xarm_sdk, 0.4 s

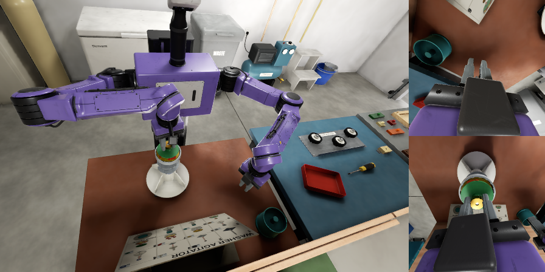R 349 -88 279, 0 0 -100, -19 98 0, 28. L 525 183 184, 0 0 -100, -91 -42 0, 17. Base. Camera 761 -153 829, -59 29 -75, 28 95 15
right.set_servo_cartesian([349.1, -87.9, 279.5, 179.9, -0.1, -169.2])
right.set_gripper_position(254)
left.set_servo_cartesian([524.6, 183.0, 183.9, -179.8, 0.0, -65.1])
left.set_gripper_position(152)
base.move(0.0, 0.0, 0.0)

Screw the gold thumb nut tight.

right.set_servo_cartesian([349.2, -88.9, 279.3, 179.9, -0.1, -226.5])
right.set_gripper_position(2)
left.set_servo_cartesian([524.8, 183.0, 183.5, -179.8, 0.0, -65.1])
base.move(0.1, 0.0, 0.0)
